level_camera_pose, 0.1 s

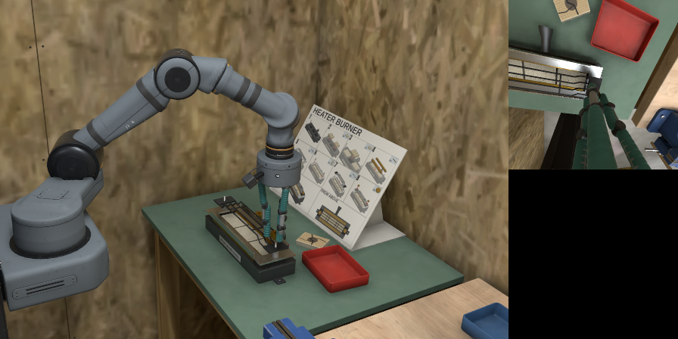R 74 703 1238, 1 100 0, 99 -1 -10, 24. Base. Camera 826, 1 40 92, 100 -3 0
R518676559501600500599499490024 B500500500

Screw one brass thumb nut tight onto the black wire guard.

R518676559501600500599499490015
